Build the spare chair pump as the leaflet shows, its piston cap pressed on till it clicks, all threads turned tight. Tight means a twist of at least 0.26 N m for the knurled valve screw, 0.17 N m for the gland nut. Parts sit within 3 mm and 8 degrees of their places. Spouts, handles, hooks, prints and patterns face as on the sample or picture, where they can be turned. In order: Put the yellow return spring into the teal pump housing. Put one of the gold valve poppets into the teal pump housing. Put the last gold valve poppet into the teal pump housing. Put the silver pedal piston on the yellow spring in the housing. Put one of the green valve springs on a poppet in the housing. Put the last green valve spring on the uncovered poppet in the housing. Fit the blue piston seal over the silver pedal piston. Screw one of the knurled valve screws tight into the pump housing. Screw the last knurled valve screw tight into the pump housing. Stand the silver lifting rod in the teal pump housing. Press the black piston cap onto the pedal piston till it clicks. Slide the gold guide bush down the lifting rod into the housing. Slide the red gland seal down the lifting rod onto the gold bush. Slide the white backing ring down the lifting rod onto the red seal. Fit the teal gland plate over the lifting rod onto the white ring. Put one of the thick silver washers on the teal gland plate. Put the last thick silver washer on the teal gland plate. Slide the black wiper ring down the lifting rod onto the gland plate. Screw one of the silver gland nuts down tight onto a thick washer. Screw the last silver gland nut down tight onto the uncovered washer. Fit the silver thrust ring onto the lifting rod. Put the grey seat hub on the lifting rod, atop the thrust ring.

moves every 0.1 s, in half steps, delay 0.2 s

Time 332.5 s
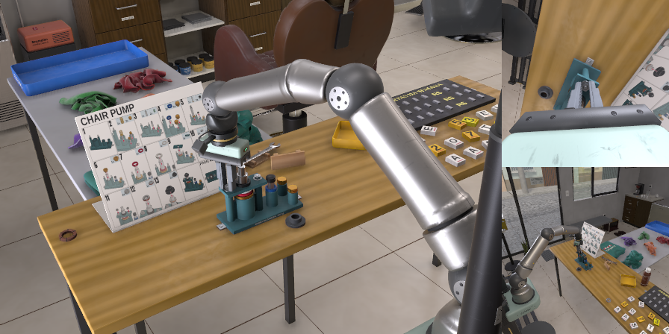C530 R471686548500600500417500556013e536602490

R500500500500608500500
R500500500500610500500
R500500500500610500500
R500500500500610500500
R500500500500608500500
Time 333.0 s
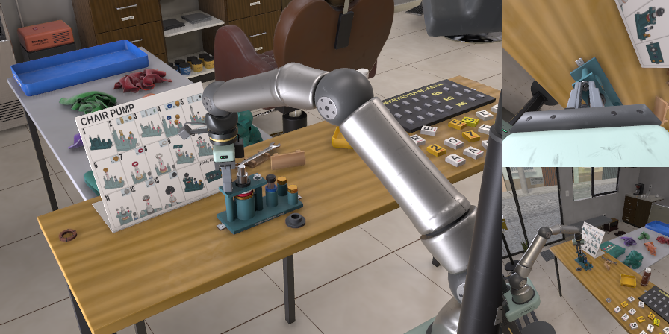C530 R471686549500600500506500600013e531602485

R500500500500608500500
R500500500500610500500
R500500500500610500500e477506478
R500500500500608500500
R500500500500606500500
